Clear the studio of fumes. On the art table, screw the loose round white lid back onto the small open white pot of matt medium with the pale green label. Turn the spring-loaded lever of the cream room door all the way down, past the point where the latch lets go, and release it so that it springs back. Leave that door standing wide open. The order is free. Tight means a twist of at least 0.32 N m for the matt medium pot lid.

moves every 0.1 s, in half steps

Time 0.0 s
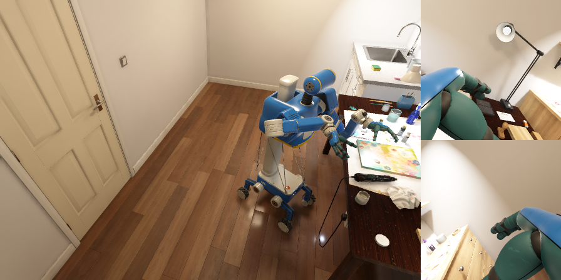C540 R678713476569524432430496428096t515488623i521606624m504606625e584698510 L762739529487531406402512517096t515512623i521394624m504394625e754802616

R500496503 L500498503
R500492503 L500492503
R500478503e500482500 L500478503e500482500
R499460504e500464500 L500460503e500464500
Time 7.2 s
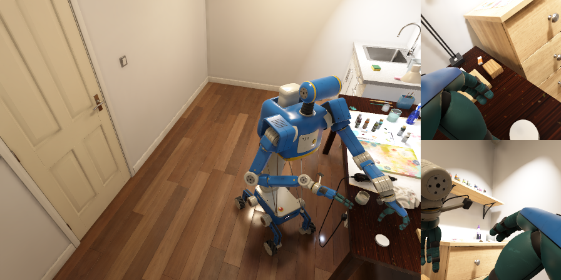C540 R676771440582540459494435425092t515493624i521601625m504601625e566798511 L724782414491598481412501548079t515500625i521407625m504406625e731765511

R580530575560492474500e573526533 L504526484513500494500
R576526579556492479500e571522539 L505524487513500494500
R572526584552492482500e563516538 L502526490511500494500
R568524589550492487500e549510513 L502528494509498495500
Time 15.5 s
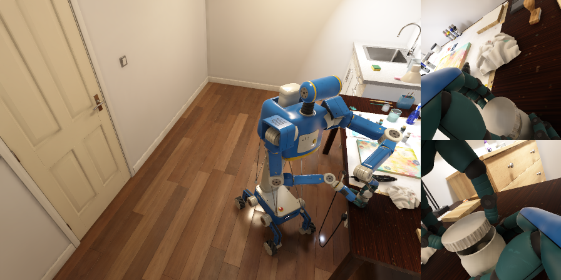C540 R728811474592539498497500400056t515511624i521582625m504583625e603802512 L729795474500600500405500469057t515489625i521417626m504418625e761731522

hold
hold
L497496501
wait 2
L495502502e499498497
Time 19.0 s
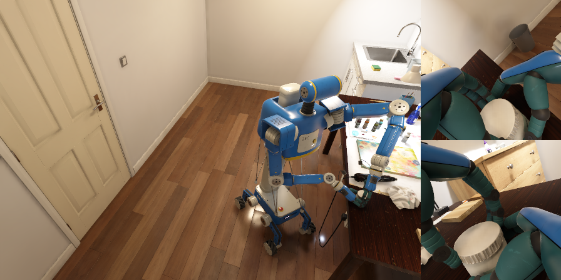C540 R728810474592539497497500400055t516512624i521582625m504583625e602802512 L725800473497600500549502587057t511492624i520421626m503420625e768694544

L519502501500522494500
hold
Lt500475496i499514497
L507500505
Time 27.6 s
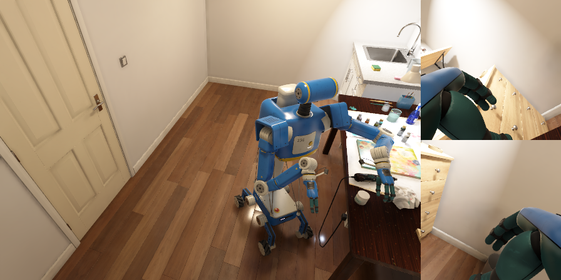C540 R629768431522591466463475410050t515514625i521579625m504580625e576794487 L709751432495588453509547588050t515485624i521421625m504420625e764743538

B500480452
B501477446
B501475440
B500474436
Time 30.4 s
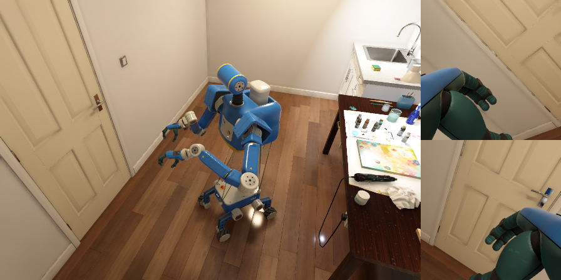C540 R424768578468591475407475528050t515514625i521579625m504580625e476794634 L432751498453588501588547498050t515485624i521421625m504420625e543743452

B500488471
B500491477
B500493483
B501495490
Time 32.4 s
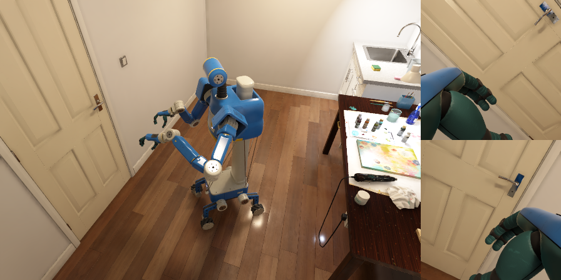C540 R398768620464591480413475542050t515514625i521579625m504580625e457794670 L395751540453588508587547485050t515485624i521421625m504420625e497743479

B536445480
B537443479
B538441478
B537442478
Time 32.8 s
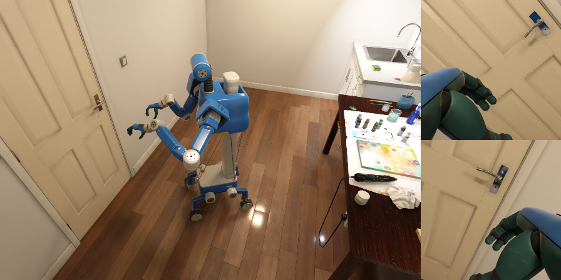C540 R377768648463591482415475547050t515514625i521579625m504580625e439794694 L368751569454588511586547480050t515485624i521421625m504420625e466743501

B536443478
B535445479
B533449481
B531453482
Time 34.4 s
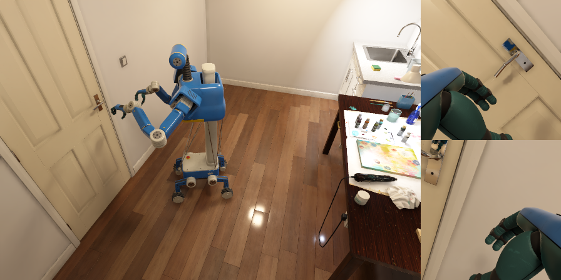C540 R343768704461591487422475557050t515514625i521579625m504580625e410794741 L325751626456588517583547470050t515485624i521421625m504420625e415743546

hold
hold
hold
L488496512500500498500t500495500i500505500m500505500
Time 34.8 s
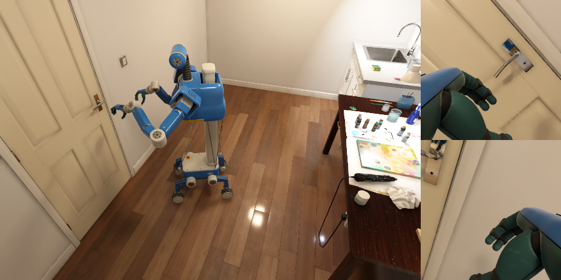C540 R343768704461591487422475557050t515514625i521579625m504580625e410794741 L325751626456588516583547470050t515485624i521421625m504421625e415743546

L472492526498500496500
L451488543496500492500i500505500m500505500
L433486555496500490500t500496500i500504500m500505500
L421482567496500488500t500499500i500502500m500501500
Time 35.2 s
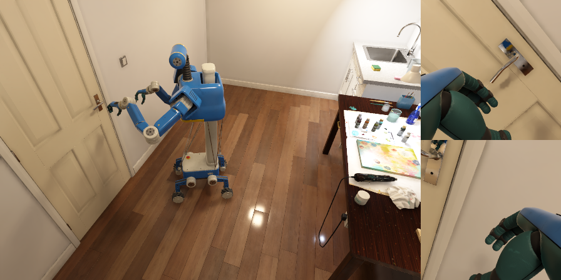C540 R343768704461591487422475557050t515514625i521579625m504580625e410794741 L314750635462591515586541469038t515480624i521427626m504427625e403743554

L415482571494498488500t500492499i500506499m500502500
L415482571494498490500t500497500i500503500
L415482569494500490500t500490498i500507499m500504499
L415484561496500490500t500502500i500498500m500501500
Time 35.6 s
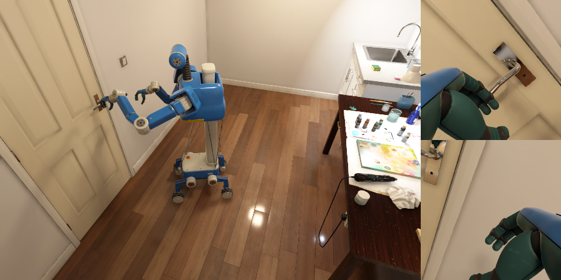C540 R343768704461591487422475557050t515514625i521579625m504580625e410794741 L296747649470595511589532468027t516473623i521433625m504430625e385737572

L415486553498500492500
L415492541498498496500
L419498533498498498500
L434514523
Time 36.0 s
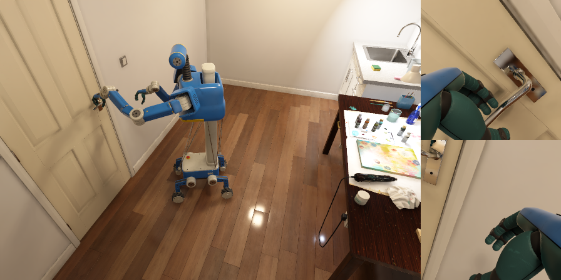C540 R343768704461591487422475557050t515514625i521579625m504580625e410794741 L279746657474596509590528468034t515477624i521429625m504429625e375731591

L452530517500500500500t500495500i500505500m500504500
L470546510500500500500t500491500i500509500
L484558504t500494500i500504500m500505500
L490564500i500504500m500505500
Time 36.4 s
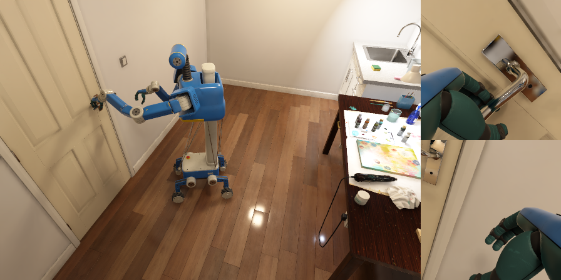C540 R343768704461591487422475557050t515514625i521579625m504580625e410794741 L273757659474596509591527468021t516471624i521435625m504434625e373733598

L494566502t500498500i500503500m500505500
L496560504506500498500t500499500i500501500m499500500e504524508
L500552508512500496500t500492498i500505498m500501499
L502538510522500492500t500499500i500501500m500501500
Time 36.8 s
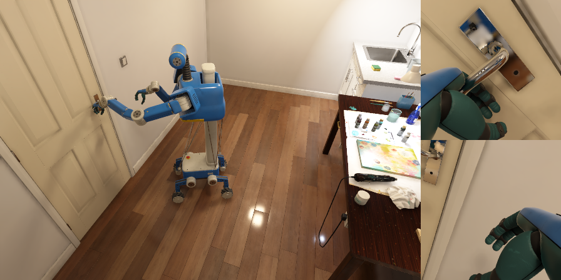C540 R343768704461591487422475557050t515514625i521579625m504580625e410794741 L272768661476596515591528469014t516467623i521439624m504436625e374738600

L508536514528500490500t500492498i500506499m500504499
L508540518532500487500t501487495i499509497m500506498
L510540524536500485500t500499500i499500500m500501500
L510536528536500485500t500496500i500501500m500501500
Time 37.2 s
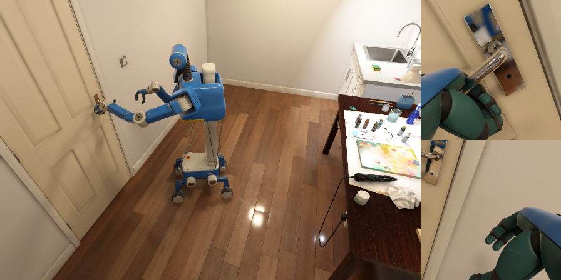C540 R344768704461591487422475557050t515514625i521579625m504580625e410794741 L274772665484591538593527476003t516460621i520443623m504440624e376744601

L512538530536500485500t499508503i501495502m500498501
L513534532536500487500t499507502i501495501m500498501
L513536534534500487500i500495501
L513534536530500486500t500504501i500497501
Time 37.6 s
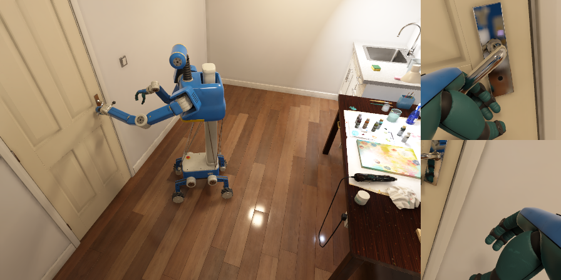C540 R344768704461591487422475557050t515514625i521579625m504580625e410794741 L276775671491580560596524483014t515467624i521438625m504439625e377750603

L513534534524500488500
L513534532516500492500
L514538530i500501500
L514542530500502496500
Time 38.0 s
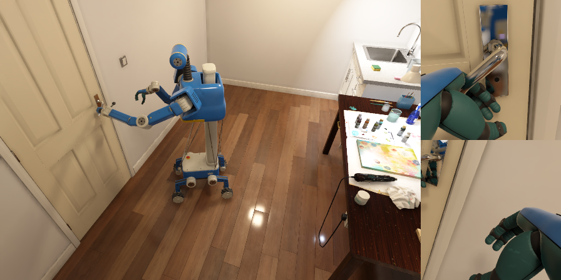C540 R344767703461591487422475557050t515514625i521579625m504580625e410794741 L276775673493573568596523486015t515468624i521438625m504438625e378753605

L511544532
hold
L509546532
hold
hold
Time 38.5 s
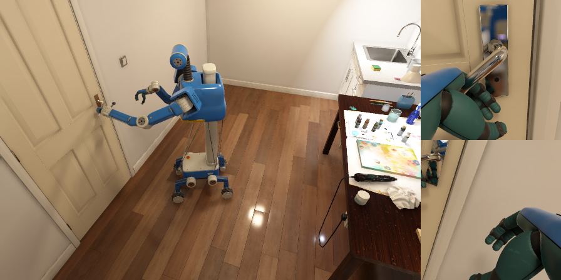C540 R344767703461591487422475557050t515514625i521579625m504580625e411794741 L277775673493573568596523486015t515468624i521438625m504438625e378752606

L518544528498504496500
L526542522
L538540515498506498500
L548538505496508498500
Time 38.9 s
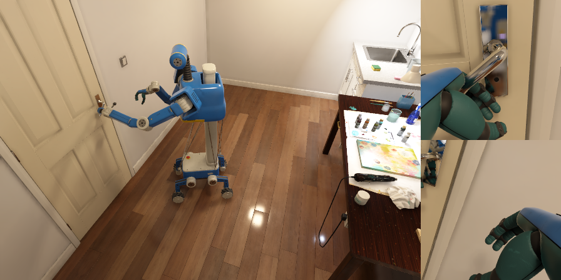C540 R344768704461591487422475557050t515514625i521579625m504580625e411794741 L280775671495573568596522483015t515468624i521438625m504438625e380754602

L558534497496510500500
L564530487494512500500
L570524473488514504500e539530431
L575520457482514508500e543520419
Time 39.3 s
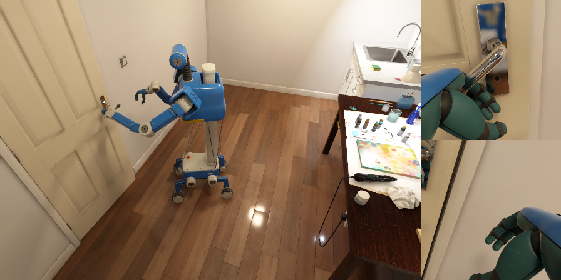C540 R344768704461591487422475557050t515514625i521579625m504580625e411794741 L291776664499577564594523474015t515468624i521438625m504438625e385759590

L579512443476512512500
L581506429474510516500
L581500423472508520500
L579498417472508524500
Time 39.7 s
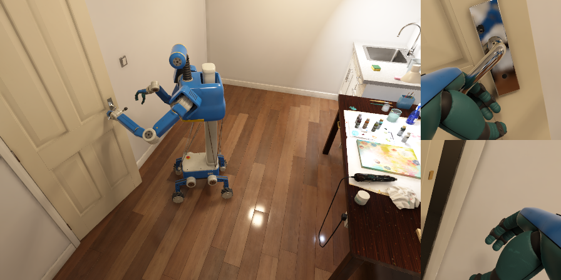C540 R344768704461591487422475557050t515514625i521579625m504580625e410794741 L306775649492587549589529464015t515468624i521438625m504438625e395760572

L575496415474508526500
L573496415476508526500
L571494413480508524500
L569492411482508524500
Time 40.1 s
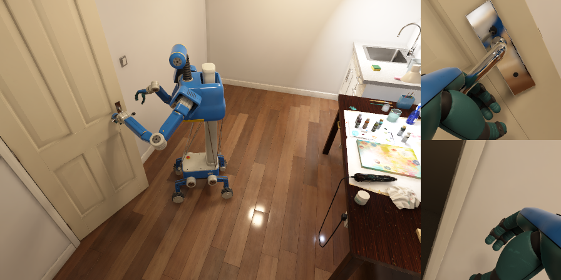C540 R344768704461591487422475557050t515514625i521579625m504580625e410794741 L319772631478591536581538455015t515468624i521438625m504438625e411757555

L567492409486508524500
L567494407490510524500
L565494407494510522500
L566494405496510520500
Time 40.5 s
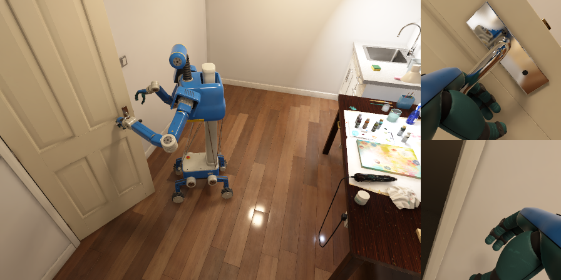C540 R344768704461591487422475557050t515514625i521579625m504580625e410794741 L332769612466588532571547447015t515468624i521438625m504438625e432750542

L564494403500510516500
L562494403502512512500
L560494401502512508500
L556492401502512506500t500506500i500493500m500494500
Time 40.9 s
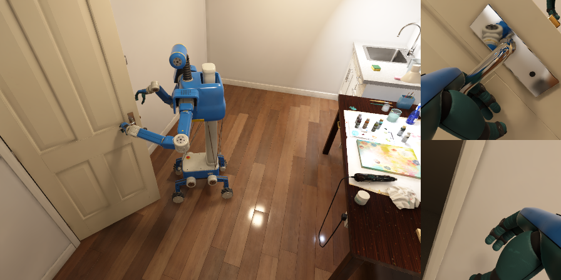C540 R344768704461591487422475557050t515514625i521579625m504580625e410794741 L344767592462585535563552443015t515468624i521438625m504438625e452747537

L552492401502510502500t500507500i500492500m500493500
L550492399500510500500i500492500
L546490397500512500500
L544486395500512500500
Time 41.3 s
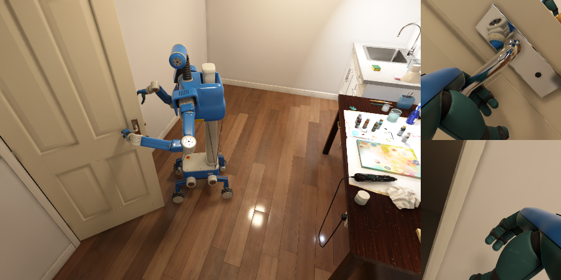C540 R343768704461591487422475557050t515514625i521579625m504580625e410794741 L353766571464585539558553438030t515475624i521429625m504432625e462752539

L540486397500510500500
L534486399500510500500e498490496
L530490400500510500500i500501499e488486494
L524492404500510500500e478482492
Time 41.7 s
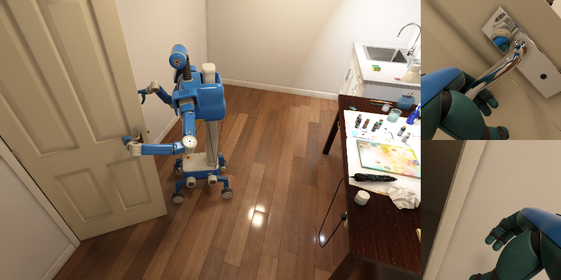C540 R343768704461591487422475557050t515514625i521579625m504580625e410794741 L360764550466585541554553435030t515475624i521429625m504431625e463751539

L519494412500508500500i500502500
L517496418500508500500
L513496426498508500500i500502500
L509496434498506500500
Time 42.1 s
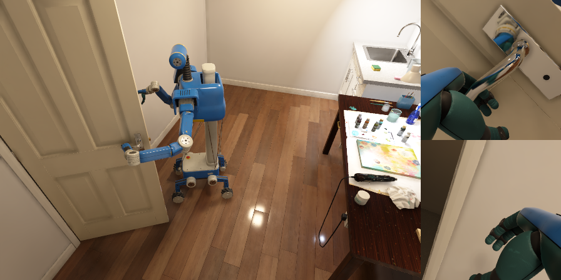C540 R343768704461591487422475557050t515514625i521579625m504580625e410794741 L363763533468584543550554432029t515475624i521431625m504431625e456748537

L507496442498504498500
L507498450500504498500
L507496462500504500500
L504498476
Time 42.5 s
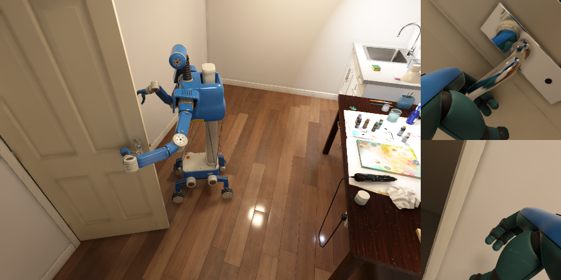C540 R343768704461591487422475557050t515514625i521579625m504580625e410794741 L364763524470584544548554431029t515475624i521432625m504431625e448745537

L502496490498502500500
hold
L502496502
Li500498501
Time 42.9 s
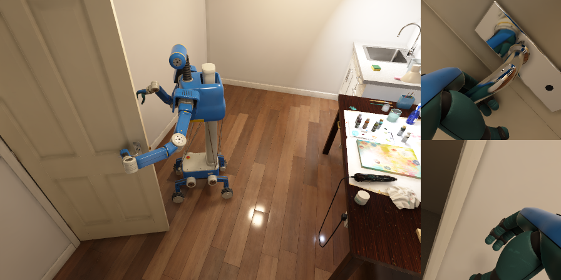C540 R343768704461591487422475557050t515514625i521579625m504580625e410794741 L364763522470585544548553430028t515475624i521433625m504431625e446744537

Li500498501
hold
hold
L504496504
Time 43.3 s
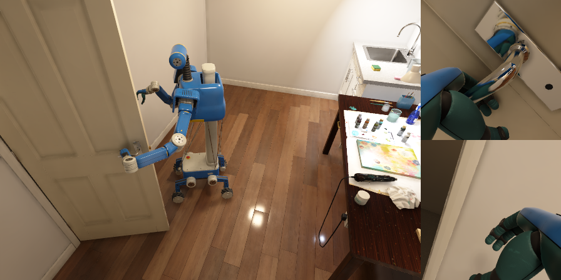C540 R343768704461591487422475557050t515514625i521579625m504580625e410794741 L364764523470585544548553430029t515475624i521431625m504431625e446744537

hold
hold
hold
L504480498
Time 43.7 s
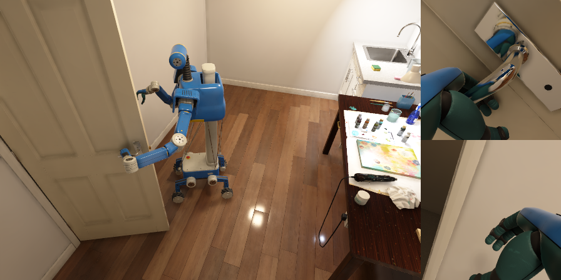C540 R343768704461591487422475557050t515514625i521579625m504580625e410794741 L365763523470585544548553430029t515475624i521431625m504431625e446744537

L508462492
L516440484500498500500e502464492
L528428478
L546432473500494500500
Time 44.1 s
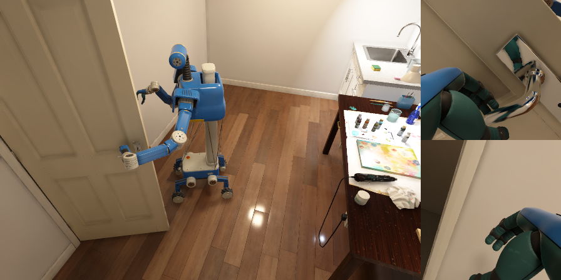C540 R343768704461591487422475557050t515514625i521579625m504580625e411794741 L368752519470585544548553431029t515475624i521431625m504431625e447738535

L564452473500488502500
L582474471502482502500
L598492474504478502500
L606500474504476504500
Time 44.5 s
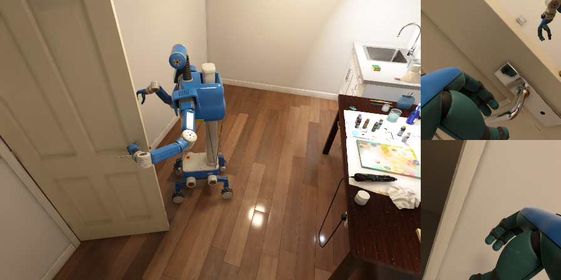C540 R343768704461591487422475557050t515514625i521579625m504580625e411794741 L385748512463583540557555439029t515475624i521431625m504431625e463737535

L608504476502476504500e604522520
L598512488502476502500e600526528
L588524505504474502500e601536538
L576538529504474504500
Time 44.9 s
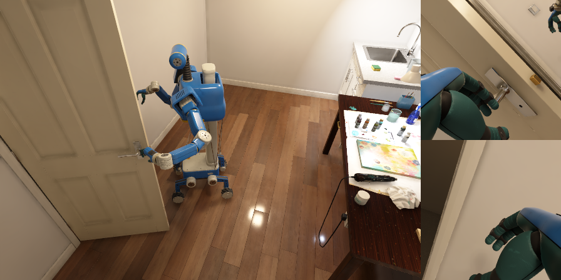C540 R343768704461591487422475557050t515514625i521579625m504580625e410794741 L404752511454582534566558451029t515475624i521431625m504431625e485743541

L563550551504472504500
L555558567504470504500
L549562575502470506500
L543564581502470506500e586558609
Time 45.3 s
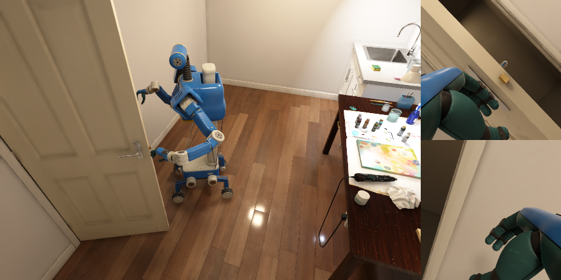C540 R344768704461591487422475557050t515514625i521579625m504580625e410794741 L414764523445579525572561467029t515475624i521431625m504431625e506757558

L533562583504472506500e572550613
L519560588504472506500e558546617
L505558590502472508500e544546619
L494556594502472508500e534540623
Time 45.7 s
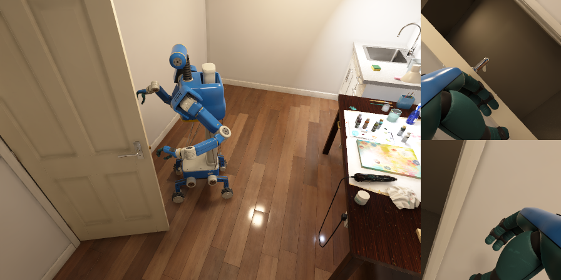C540 R344768704461591487422475557050t515514625i521579625m504580625e411794741 L417777540437576514575565484029t515475624i521431625m504431625e518766583

L486554594502472506500
L477550588500472506500
L465546577500474506500
L445538555502478504500
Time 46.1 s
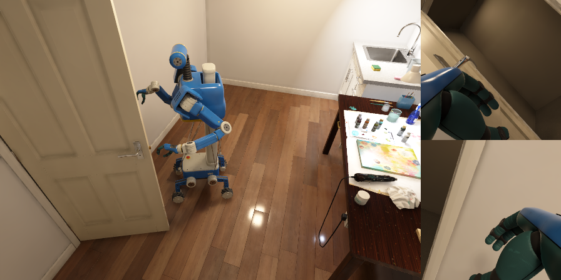C540 R344768704461591487422475557050t515514625i521579625m504580625e411794741 L411787557432574501574568498029t515475624i521431625m504431625e521773606

L427530531502480502500
L424522507500482502500
L432516487500484500500
L455508467500486500500
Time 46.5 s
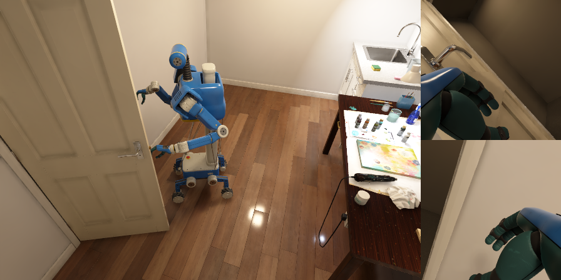C540 R343768704461591487422475557050t515514625i521579625m504580625e410794741 L396792557432573493573568508029t515475624i521431625m504431625e515779605

L479502450500486500500
L499500428500484500500
L507498414498484500500
L512498402498486500500
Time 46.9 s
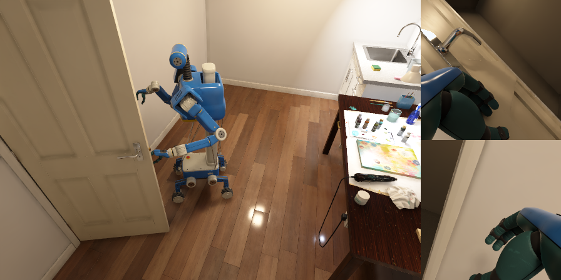C540 R344768705461591487422475557050t515514625i521579625m504580625e411794741 L395792542433573485572568514029t515475624i521431625m505433625e511781599

L512500388500486500500
L510500388502486500500
L508498390502486500500m499499501
L502496392500486500500
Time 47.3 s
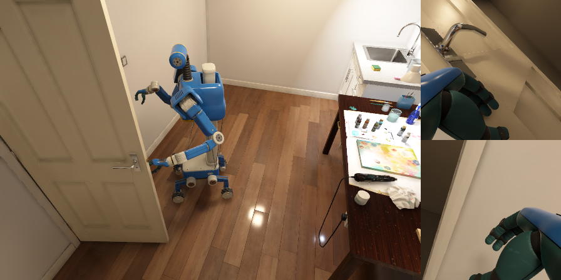C540 R344768704461591487422475557050t515514625i521579625m504580625e411794741 L397793519435573481570568522029t515475624i521431625m504431626e506782588

L498496396498486500500e467498443
L496496396498484500500e465496443
L494496396500484500500m501500500e459494443
L492496402500486500500e455494447
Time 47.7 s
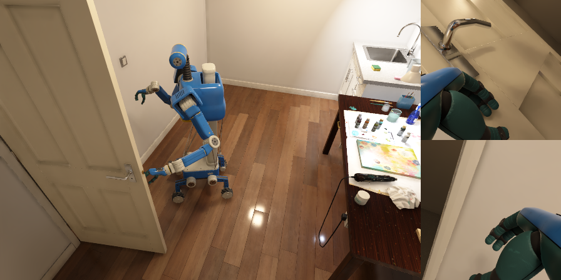C540 R343768704461591487422475557050t515514625i521579625m504580625e410794741 L395792497437573474567568528029t515475624i521431625m504431626e498781576

L489498408500488500500e453494449
L487498416500488500500
L485496424498490500500
L485494434498490500500
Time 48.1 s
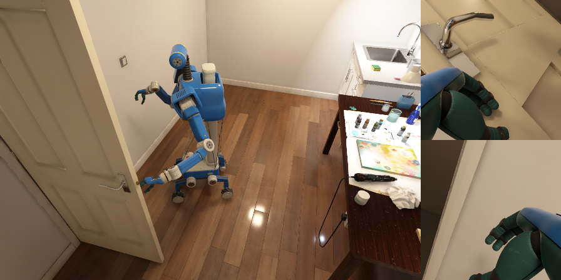C540 R343768704461591487422475557050t515514625i521579625m504580625e410794741 L393793479439573470565568533029t515475624i521431625m504431626e488780567

L487496440500490500500
L489496446500492500500
L489496452498494500500
L489494458498494500500
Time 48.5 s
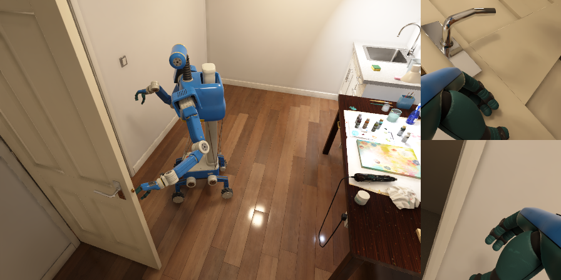C540 R343768704461591487422475557050t515514625i521579625m504580625e410794741 L390793468440573466563568536029t515475624i521431625m504431626e480779560

L489496464500494500500
L492494472500494500500
L496496482
hold
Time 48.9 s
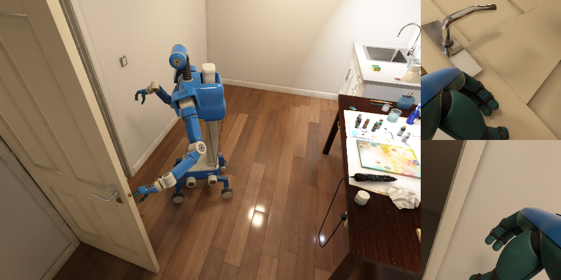C540 R343768704461591487422475557050t515514625i521579625m504580625e410794741 L388793462441573465562568538029t515475624i521431625m504431626e474777557

hold
L502496502
hold
hold
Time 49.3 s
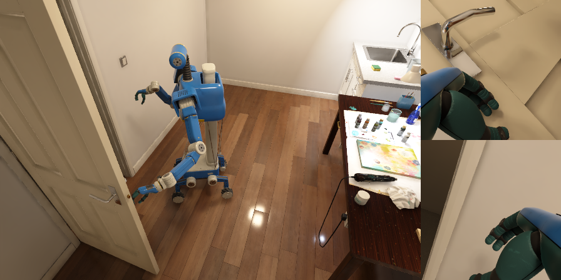C540 R343768704461591487422475557050t515514625i521579625m504580625e410794741 L388793462442573465562568538029t515475624i521431625m504431626e474777557

hold
hold
hold
L500494500
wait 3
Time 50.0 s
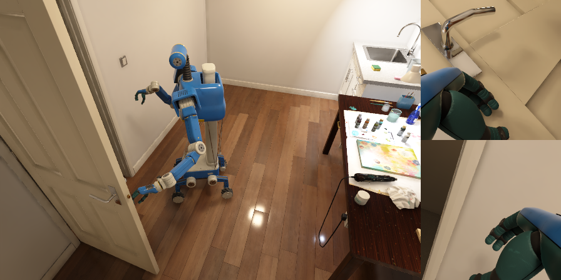C540 R343768704461591487422475557050t515514625i521579625m504580625e410794741 L388792462442573465562568538029t515475624i521431625m504431626e474777557

L512496512t500506500i500494500m500494499
L522494526t500513500i500487500m500487499
L537492543m500488500
L547488555
